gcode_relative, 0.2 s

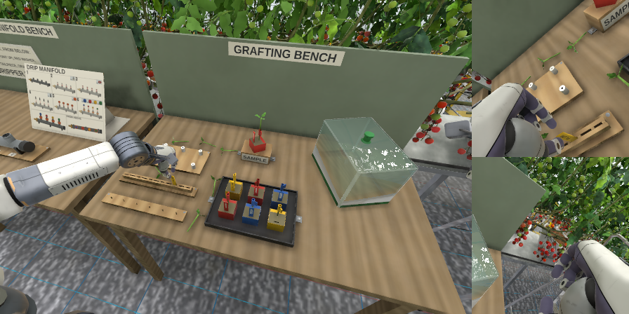R 550 -376 344, 35 -19 -92, 81 -43 40, 16, tips 17 25 107, 17 69 108, 6 43 74, -10 40 66, -22 39 60. L 547 362 101, 0 0 -100, -100 -1 0, 5, tips 15 -32 125, 16 -61 126, 7 -43 74, -10 -40 66, -21 -39 59. Base. Head 15 45. Camera 129 21 664, 68 18 -71, 26 -97 0

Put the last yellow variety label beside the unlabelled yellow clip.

T1 G91 G1 X0.0 Y0.0 Z0.0 A0.0 B0.0 C0.0 S16.0
T2 G91 G1 X-0.1 Y-0.2 Z-7.5 A0.0 B0.0 C0.0 S5.1
